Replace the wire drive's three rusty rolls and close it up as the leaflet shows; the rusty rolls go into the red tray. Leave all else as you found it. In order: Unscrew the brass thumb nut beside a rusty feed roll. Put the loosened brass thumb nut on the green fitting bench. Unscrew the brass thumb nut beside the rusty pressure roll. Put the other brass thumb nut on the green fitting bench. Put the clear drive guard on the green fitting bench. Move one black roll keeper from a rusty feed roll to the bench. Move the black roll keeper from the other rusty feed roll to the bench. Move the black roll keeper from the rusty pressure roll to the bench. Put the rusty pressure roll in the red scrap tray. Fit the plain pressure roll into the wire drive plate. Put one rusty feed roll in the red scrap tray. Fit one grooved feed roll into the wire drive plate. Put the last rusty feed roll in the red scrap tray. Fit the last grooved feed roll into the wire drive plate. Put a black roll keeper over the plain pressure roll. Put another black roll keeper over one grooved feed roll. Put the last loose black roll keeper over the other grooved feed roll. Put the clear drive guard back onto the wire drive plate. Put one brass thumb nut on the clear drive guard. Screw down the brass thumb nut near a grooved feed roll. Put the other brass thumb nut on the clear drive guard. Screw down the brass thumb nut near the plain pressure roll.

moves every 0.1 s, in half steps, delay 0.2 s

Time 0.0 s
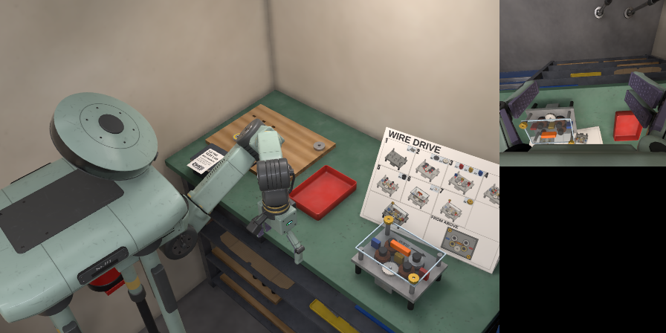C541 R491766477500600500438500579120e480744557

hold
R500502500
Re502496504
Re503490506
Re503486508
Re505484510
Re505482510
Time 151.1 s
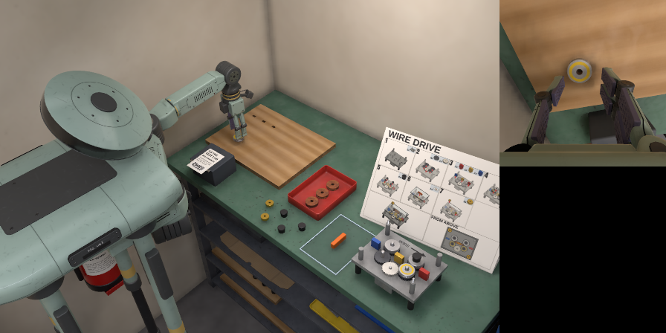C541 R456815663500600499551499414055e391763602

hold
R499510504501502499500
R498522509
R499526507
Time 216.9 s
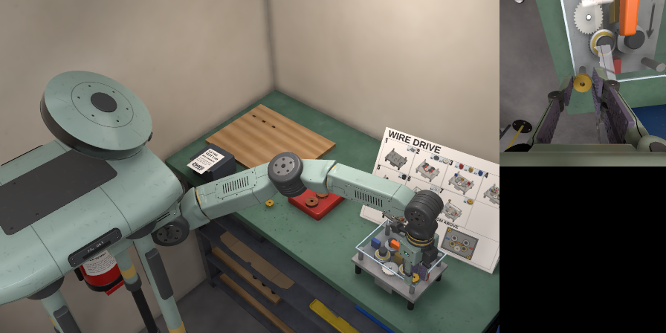C541 R574797471500600500583500556027e500746521

R501500501500608500500
R501500501500612500500
R501500501500614500500
R501500501500614500500
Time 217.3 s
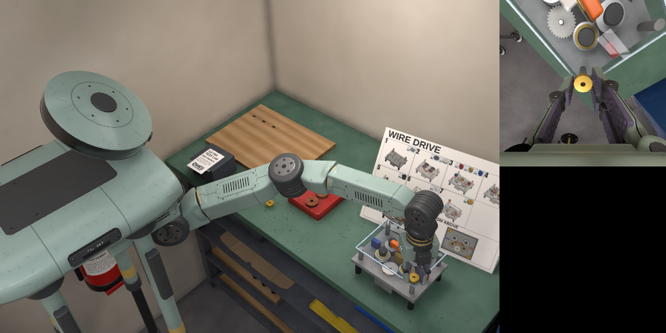C541 R574797471500600500600500498026e500747521

R501500501500612500500
R501500501500612500500
R501500501500612500500
R500500500500614500500
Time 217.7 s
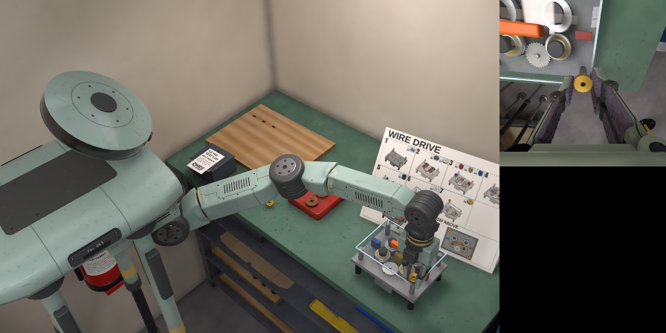C541 R575797471500600500566500425026e501749521

R500500500500610500500
R500500500500612500500
R500500500500610500500
R500500500500612500500
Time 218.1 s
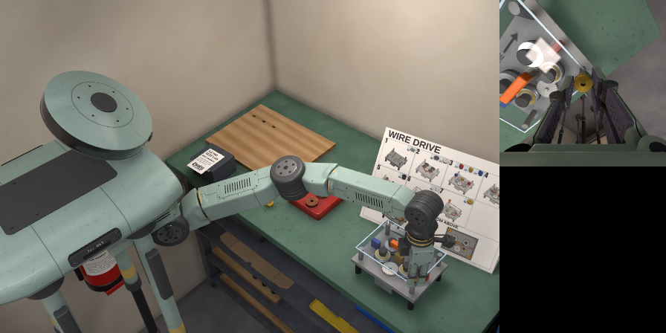C541 R575797471500600500490500400026e501750521

R500500500500610500500
R500500500500612500500
R499500501500614500500
R499500501500612500500
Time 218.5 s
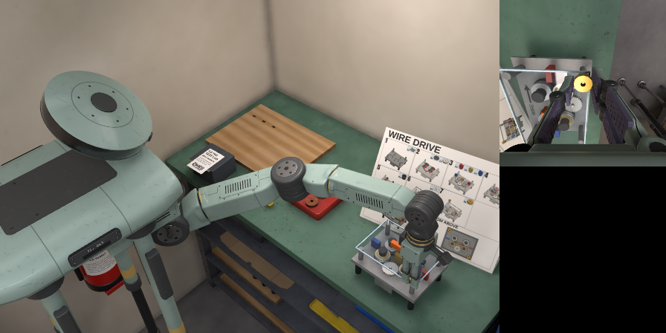C541 R575797471500600500421500439026e501751521

R500500503500612500500
R500500503500610500500
R501500501500612500500
R501500501500612500500
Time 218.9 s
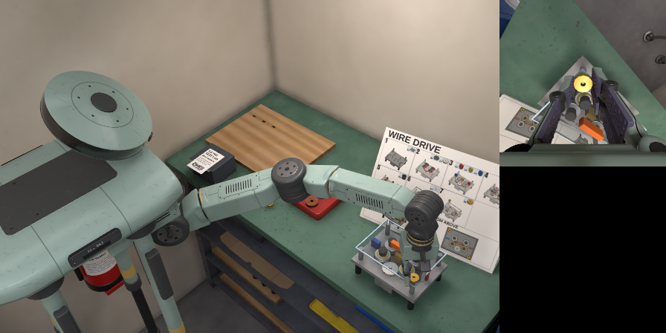C541 R575797470500600500401500517026e502752521

R500500503500612500500
R500500503500612500500
R500500503501610499500
R500500503500612500500
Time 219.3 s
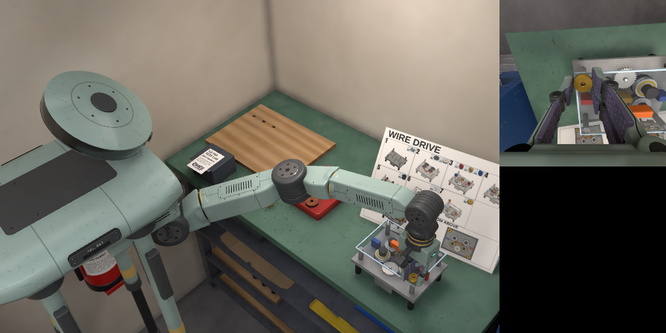C541 R575798470500600500444500583026e502753521

R500500503500612500500
R501500501500604500500
R501500501500566500500
hold
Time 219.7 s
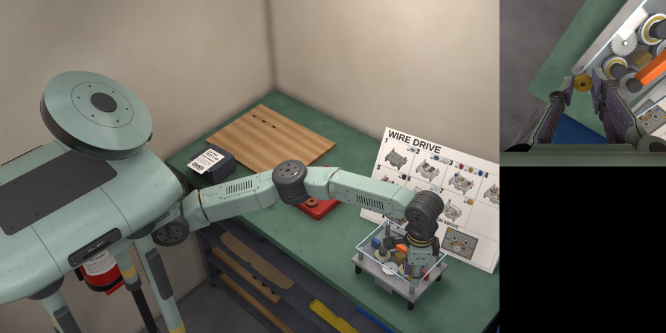C541 R574798470500600500522500597026e502754521

hold
hold
R501500501499498499514
R501500501499488499510
R501500501500450500500
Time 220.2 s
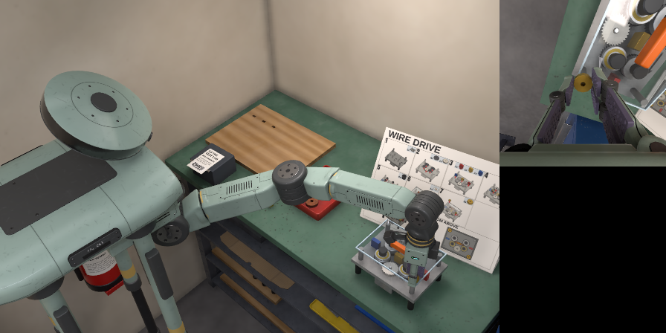C541 R574798470500600500542500591026e502754521

R500500500500412500500
R499500499500394500500
R500500500500390500500
R500500500500388500500
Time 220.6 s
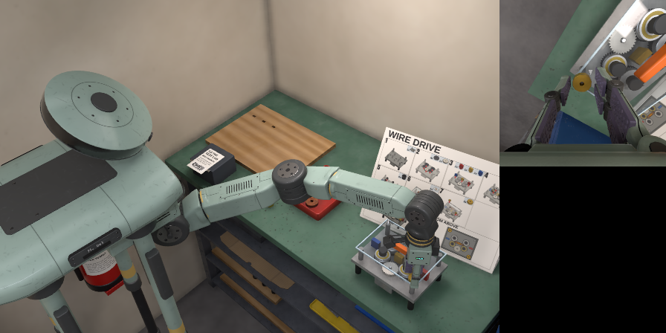C541 R575798471500600500508500600036e502754522

R500500500500390500500
R500500500500390500500
R501500499500388500500
R500500500500386500500
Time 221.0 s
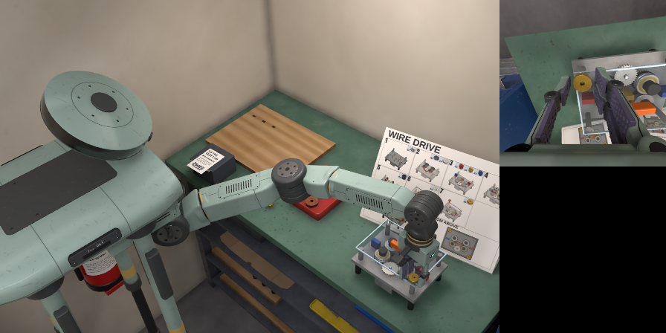C541 R575798471500600500427500568036e502753522

R500498500500388500500
R501498501500388500500
R500500500500390500500
R500502500500390500500
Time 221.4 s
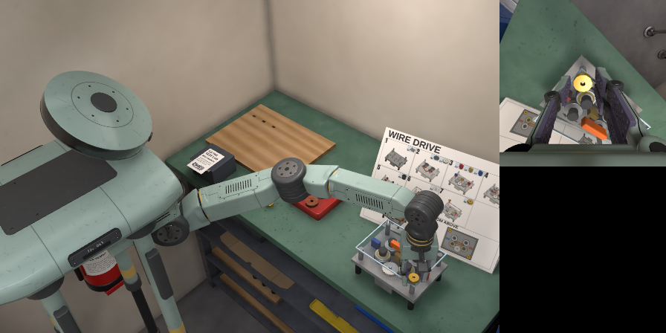C541 R575798471500600500400500502036e501752521

R499500501500390500500
R500500500500390500500
R500500500500388500500
R500500500500386500500
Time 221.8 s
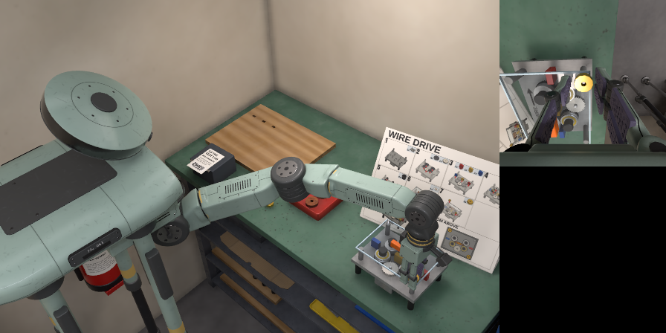C541 R575798471500600500430500429036e501751521

R499500501500386500500
R500500500500388500500
R500498500500388500500
R500500500500390500500
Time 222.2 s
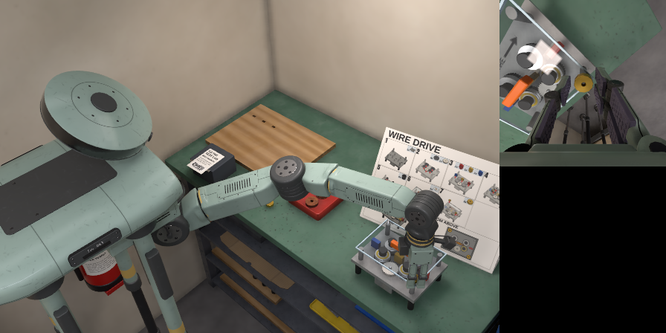C541 R575798471500600500515500401036e501750521

R500500500500388500500
R499500499500388500500
R499500499500388500500
R500500500500388500500
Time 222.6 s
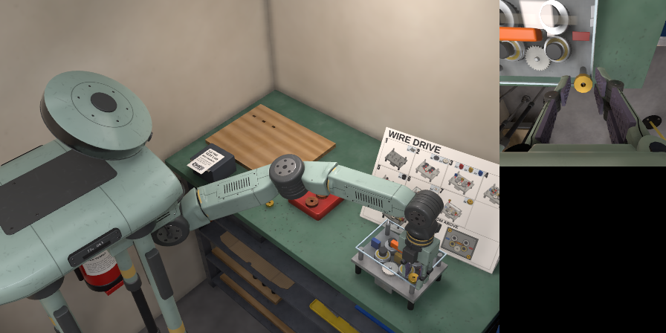C541 R575798471500600500576500435036e501749521

R500500500500386500500
R500500500500390500500
R500500500500398500482
R500500500500438500500
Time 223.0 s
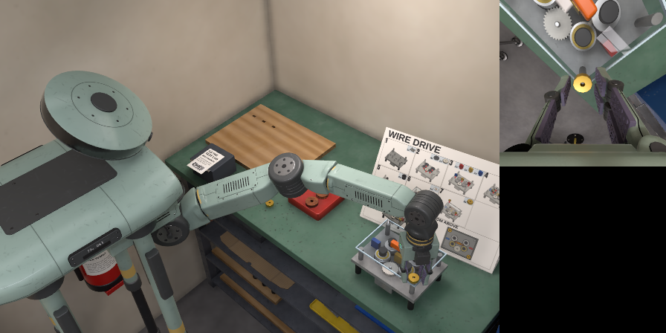C541 R575798471500600500599500512036e500747521

R500500500500484500500
R500500500500544500500
R501500501500588500500
R501500501500608500500
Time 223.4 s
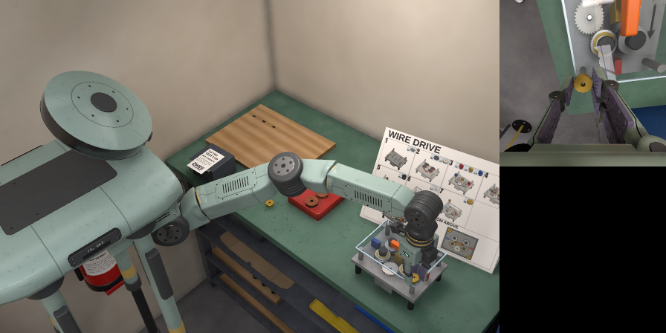C541 R574798471500600500583500555027e500746521

R501500501500610500500
R501500501500612500500
R500500500500610500500
R500500500500612500500
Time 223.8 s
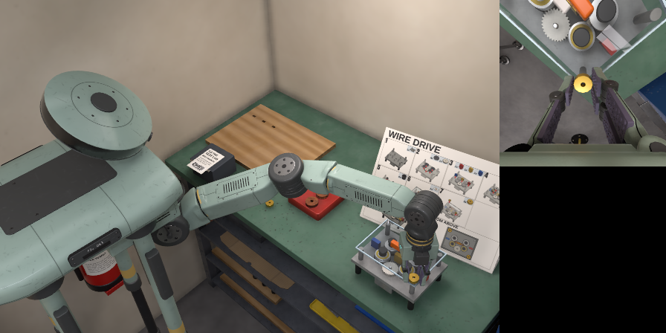C541 R574798471500600500599500487026e500748521

R500500500500612500500
R500500500500614500500
R500500500500610500500
R500500500500612500500
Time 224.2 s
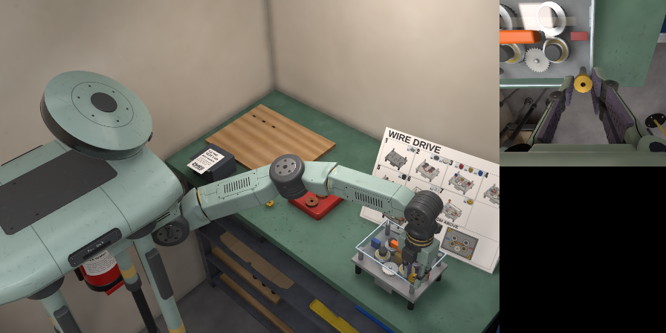C541 R575798471500600500558500418026e501749522

R500500500500612500500
R500500500500612500500
R499500501500610500500
R499500501500610500500
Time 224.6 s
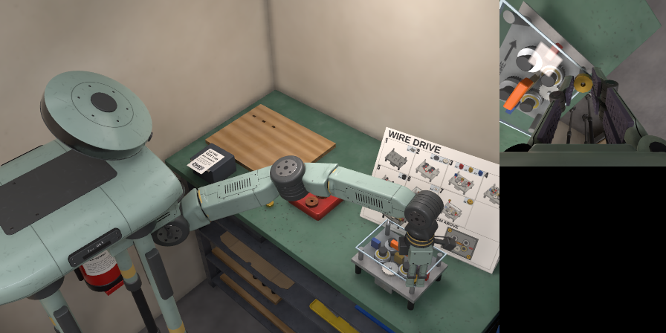C541 R575798471500600500480500402026e501751522

R499500501500614500500
R499500501500610500500
R499500501500610500500
R500500503500610500500
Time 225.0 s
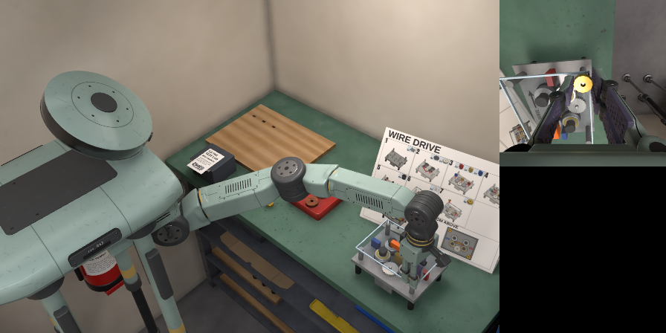C541 R575798470500600500415500448026e501752522

R500500503501612499500
R500500503501612499500
R500500503501612499500
R500500503500612500500
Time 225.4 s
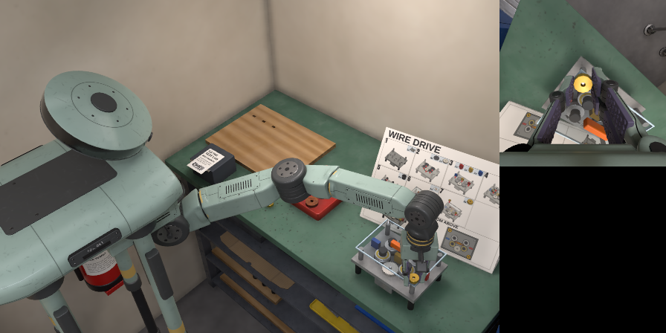C541 R575798470500600499404500526026e502753522

R500500503500610500500
R500500503501610499500
R501500501501612499500
R501500501500612500500
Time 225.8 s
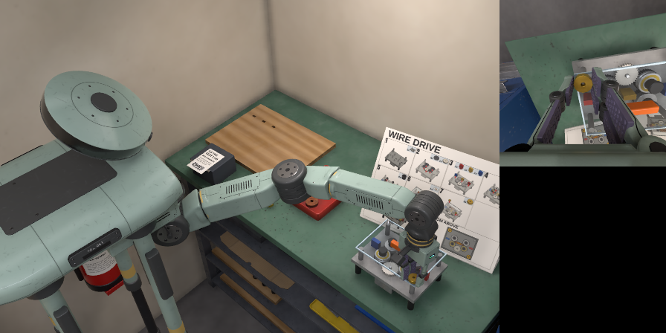C541 R575798470500600500454500589026e502754521

R501500501500604500500
R501500501500566500500
R501500501500526500500
hold
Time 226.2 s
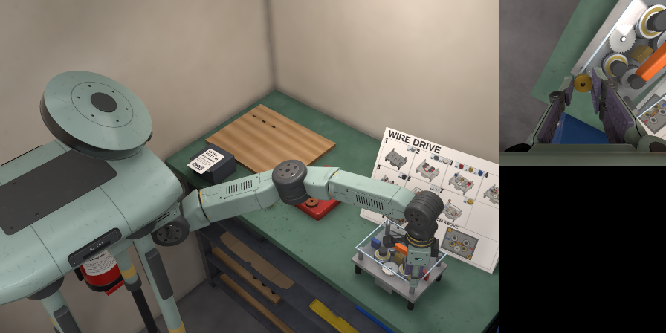C541 R574798470500600500531500595026e502754521

hold
R501498501500496500515
R501498501500488500510
R501500501500452500500
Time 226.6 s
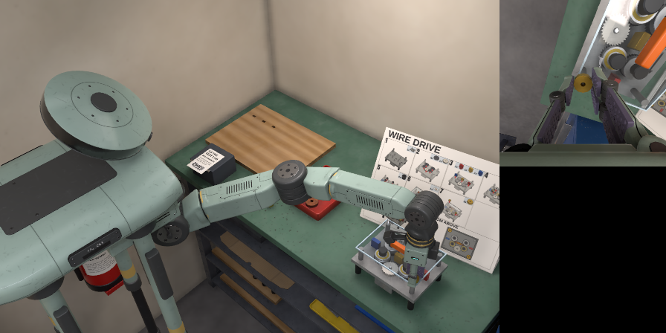C541 R574798471500600500542500591026e502754521

R500500500500414500500
R500500500500396500500
R500500500500390500500
R500500500500390500500
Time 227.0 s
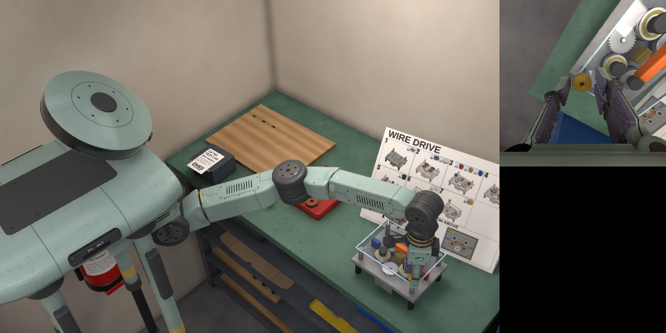C541 R575798471500600500510500600036e502754521

R500500500500392500500
R500500500500390500500
R500500500500390500500
R501500499500390500500
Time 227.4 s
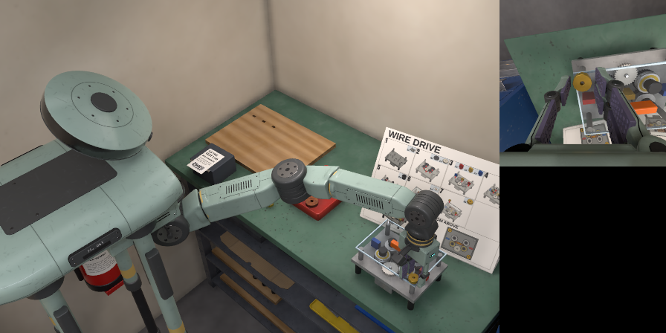C541 R575798471500600500436500577036e502753522

R500500500500392500500
R500500500500392500500
R500500500500392500500
R500500500500392500500
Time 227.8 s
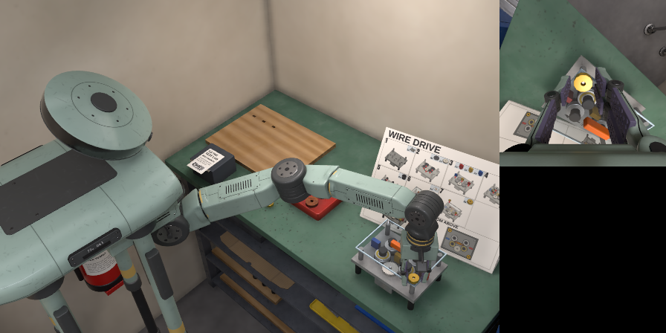C541 R575798471500600500400500506036e502752521

R500500500500392500500
R500500500500392500500
R500500500500392500500
R500500500500392500500
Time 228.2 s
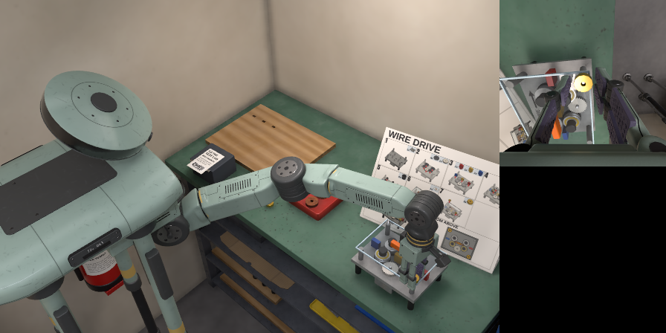C541 R575798471500600500426500432036e501751522

R500500500500398500482
R500500500500438500500
R500498500500486500500
R500498500500544500500
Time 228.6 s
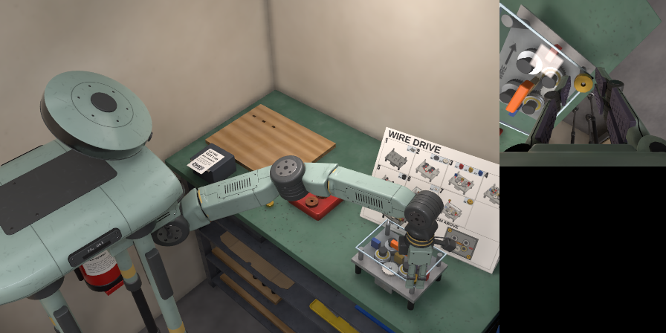C541 R575798471500600500494500400035e501750522

R499498501500586500500
R499498501500606500500
R499498501500608500500
R499498501500610500500
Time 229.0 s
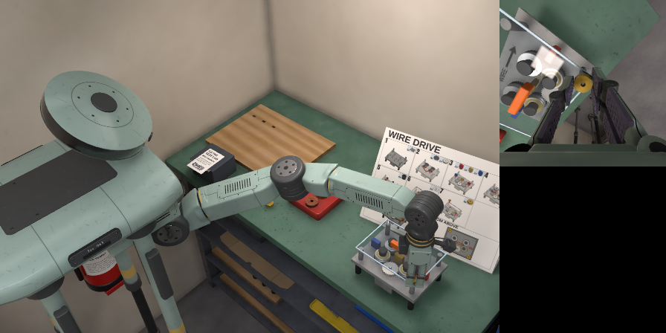C541 R575798471500600500473500404027e501751522

R499498501500608500500
R499498501500608500500
R499498501500608500500
R500498503500608500500
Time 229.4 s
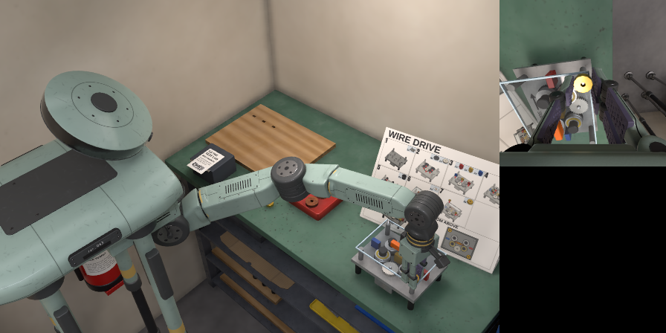C541 R575798470500600499408500461026e501752522

R500498503501608499500
R500498503501608499500
R500498503501610499500
R500498503500608500500
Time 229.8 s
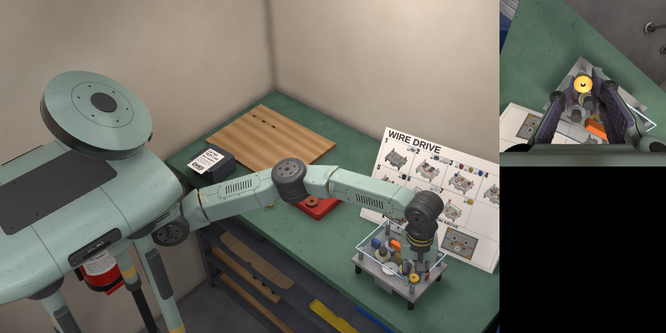C541 R575798470500600499404500528026e502753522

R500498503500604500500
R500498503501588499500
R501498501501572499500
R501498501500554500500
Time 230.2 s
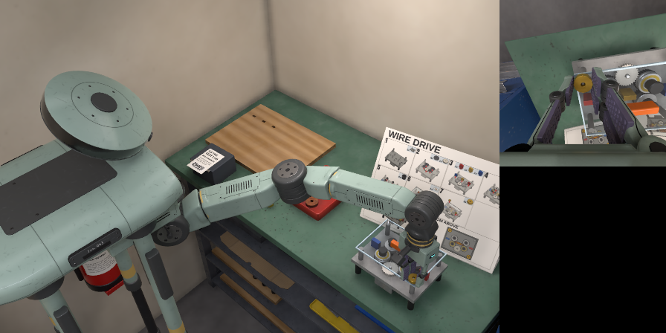C541 R575798470500600500453500588026e502753521

R501498501500538500500
R501498501500520500500
hold
hold
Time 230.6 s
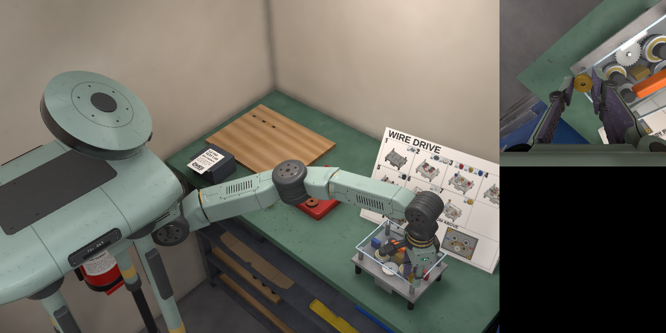C541 R575798470500600500493500600026e502754521

R501498501501502499514
hold
hold
hold
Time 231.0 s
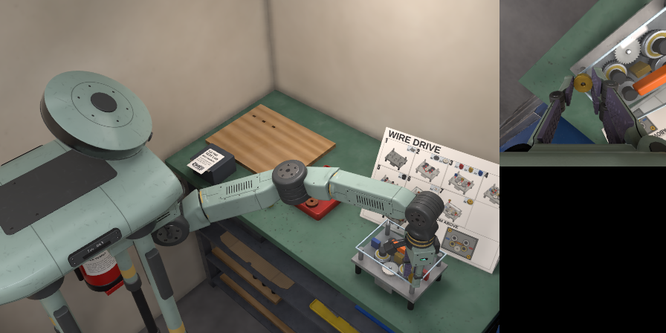C541 R575798470500600500496500600028e502754521

R499498501
R499478501500496500500
R495456506499492499500
R476444527499484499500
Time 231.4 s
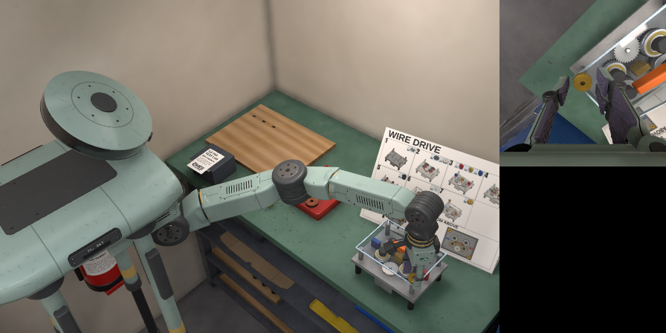C541 R575798471500600500496500600040e502754521

R457446553500476500500
R442464572499472501500
R430480582499468501500
R425494588500466503500
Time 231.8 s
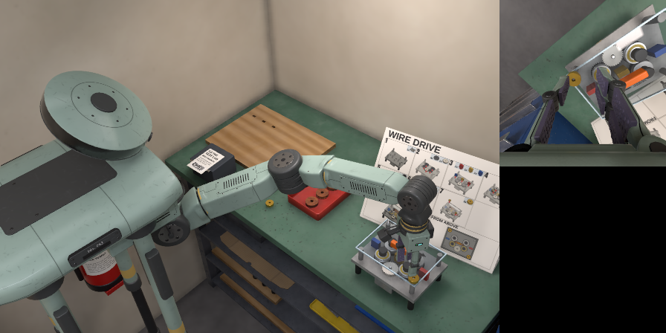C541 R570787476501600500485500599040e500748529

R426502587500468503500
R425510588500468503500
R423512590500468503500
R425516588500468503500e435512595
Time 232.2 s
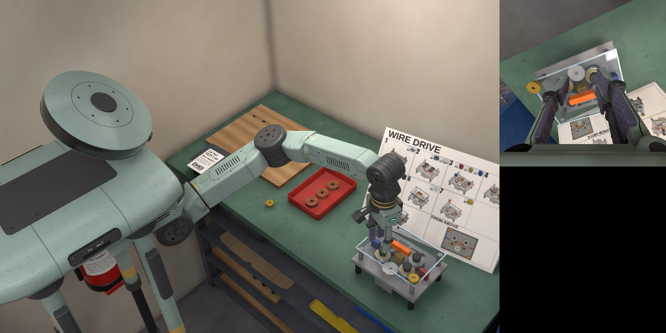C541 R555785494501600500463500593040e491746554

R426518587500466503500
R427522585500468503500
R427524585500468503500
R426526587499466501500
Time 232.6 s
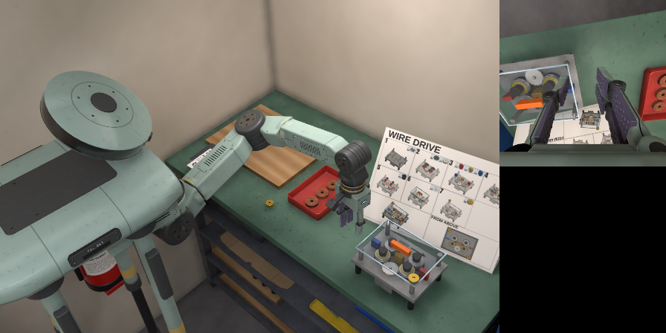C541 R539788512501600500442500581040e476747575

R426526587499466501500
R427528585500468503500
R427530585500468503500
R429532584500468503500
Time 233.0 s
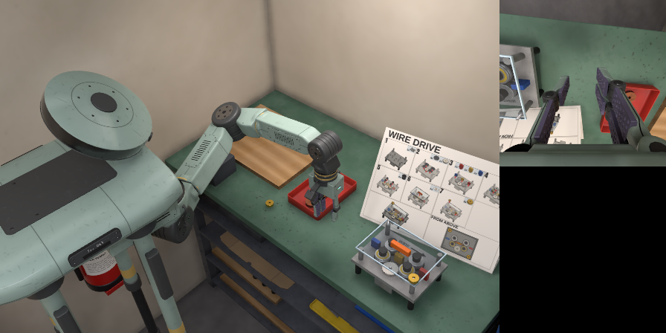C541 R524793530501600500424501565040e458750590

R427534585500468503500
R430534582500468500500
R430536582500468500500
R430540582500468503500
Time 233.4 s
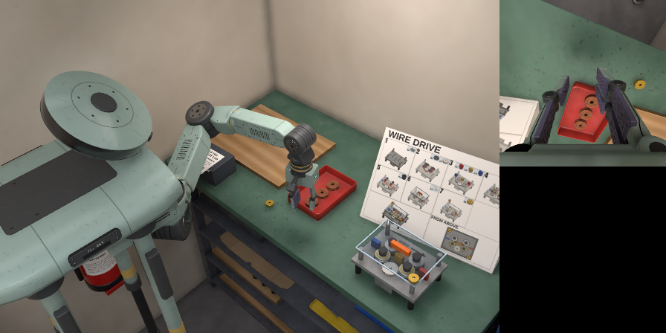C541 R508800548500600500411500546040e436754601

R433542579500468503500
R433548577501468501500
R439550569501470501500
R458546549500478500500
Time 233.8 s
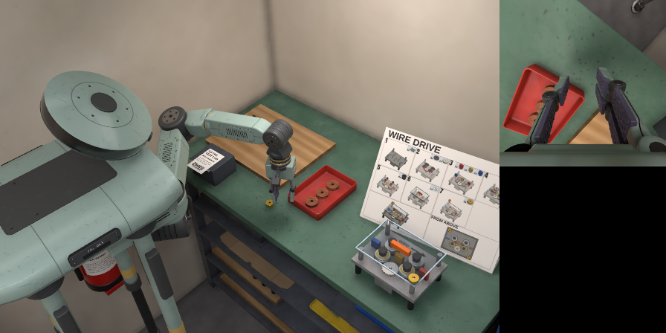C541 R493809566500600500403500523040e412760604

R476540529500484500500
R489524512
R497510503
hold
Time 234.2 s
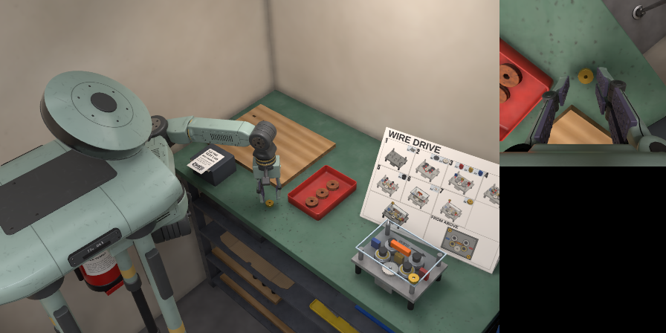C541 R484818577501600499400501506040e397766603

hold
R500510500
R497522500
R497526500
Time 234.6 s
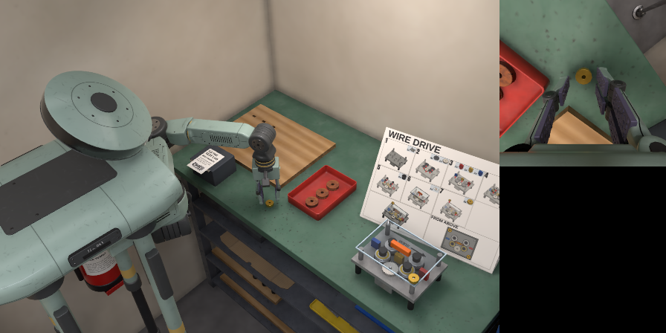C541 R483820577500600500400500505040e397767603

R500522500
R500518500
R500512500
hold
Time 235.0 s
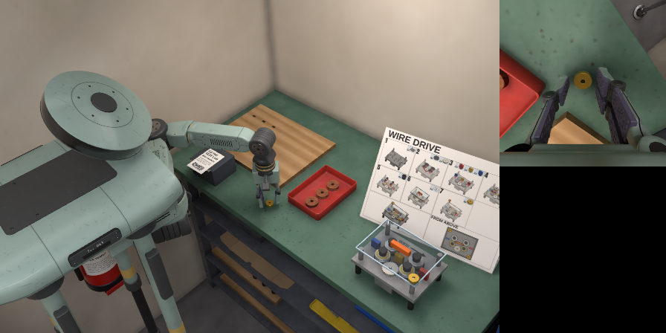C541 R483824577500600500400500505040e396769604

hold
R500500500500500500478
hold
hold
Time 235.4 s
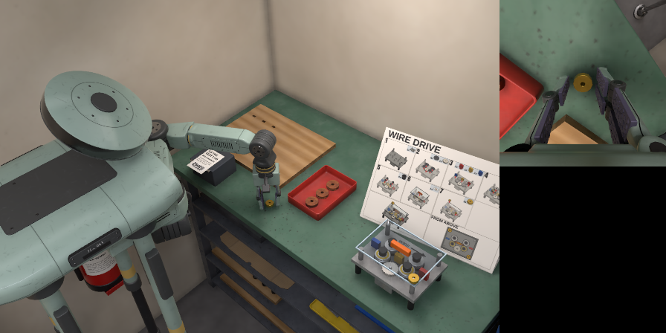C541 R483826577500600500400500505040e396770604

hold
hold
hold
hold
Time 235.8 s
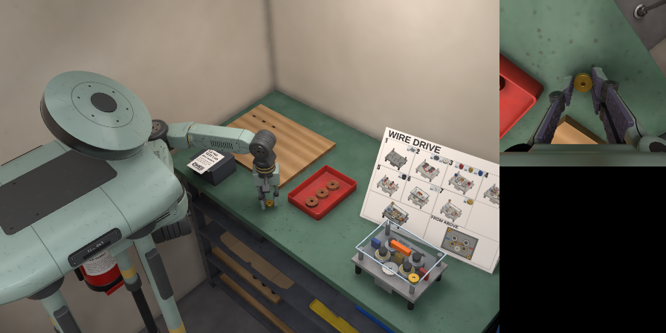C541 R483826577500600500400500505027e396770604

hold
hold
hold
R508478494500492500500
R521456486500482500500
